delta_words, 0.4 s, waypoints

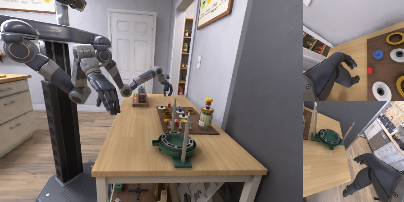R -170 197 552, 0 100 0, 82 0 -57, 96, tips 15 -12 123, 21 106 124, 4 106 125, -13 107 122, -28 104 102. L 154 293 1216, -1 100 0, -83 -1 -55, 28, tips 15 -25 124, 24 -68 125, 7 -68 125, -10 -40 66, -22 -39 59. Base. Camera 406, 1 28 96, 100 -5 0

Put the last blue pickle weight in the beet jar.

R right 0 L right 100 down 47 near 58 cw 8 tipright 1 open 1t499500500i500501500m500500500r500500500l500500499 B500500500
